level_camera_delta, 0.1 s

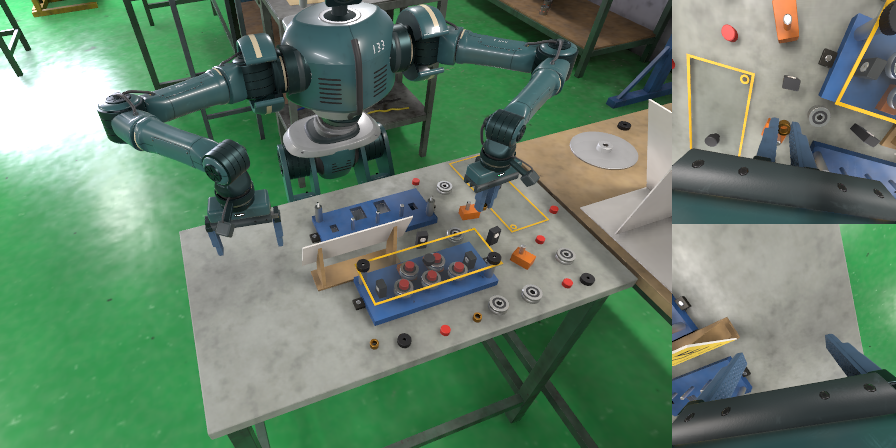R -197 662 589, 2 100 0, -99 2 -16, 110. L 320 713 742, 1 100 0, -92 1 -40, 16. Base. Camera 1656, -2 72 69, 100 3 0

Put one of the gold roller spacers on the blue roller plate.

R500500500 L445486509500502500493 B500500500
